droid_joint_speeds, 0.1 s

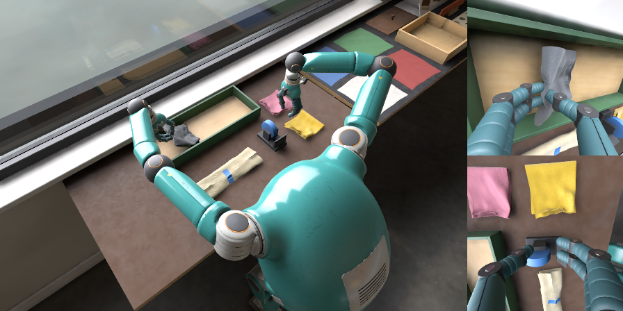R joints 112 99 -76 119 -75 88 46, 433 -328 161, 0 1 -100, -100 0 0, 36, tips 0 -27 146, 12 26 147, -12 26 147. L joints 110 36 -69 34 -73 82 -70, 697 104 84, 0 -39 -92, 0 -92 39, 0, tips 0 7 143, 12 -9 145, -12 -9 145. Torso joints 376. Base. Camera -185 440 1119, 48 -37 -80, -63 -78 -2

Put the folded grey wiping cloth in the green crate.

[0.00, 0.00, 0.00, 0.00, 0.00, 0.00, 0.00, 0.72, 0.000, 0.000, 0.000, 0.000, 0.000, 0.000, 0.000, 0.000, 0.000, 0.04, -0.06, -0.16, -0.05, -0.16, 0.01, 0.05, 1.00, 0.000, 0.000, 0.000, 0.000, 0.000, 0.000, 0.000, 0.000, 0.000, 0.000, 0.000, 0.000, 0.00]
